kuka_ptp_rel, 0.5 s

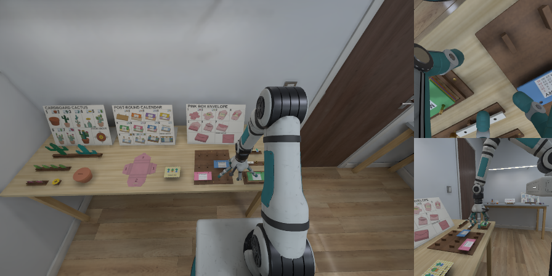R joints 2 43 118 -1 18 -1, 497 -13 67, 0 -1 -100, 100 -1 0, 77, tips 0 -47 147, 113 -36 129, 27 37 147, -27 38 147, -110 -35 132. Torso joints 797. Base. Camera 21 185 936, 66 -2 -75, -3 -100 0

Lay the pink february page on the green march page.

PTP_REL {A1 -14.23, A2 0.98, A3 -2.69, A4 -0.18, A5 1.69, A6 14.40}
